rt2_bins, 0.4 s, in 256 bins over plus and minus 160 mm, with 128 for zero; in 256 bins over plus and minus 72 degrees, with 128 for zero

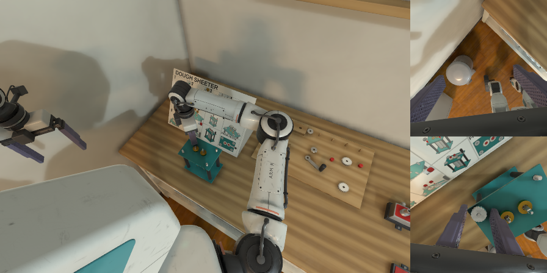R 526 -202 173, 1 0 -100, -100 3 -1, 43. L 509 222 348, 0 0 -100, 0 -100 0, 128. Base. Camera 44 -180 890, 54 -8 -84, -30 -95 -10

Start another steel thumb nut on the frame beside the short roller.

0 127 127 138 128 128 128 170 128 128 128 128 128 128 0 128 128 128
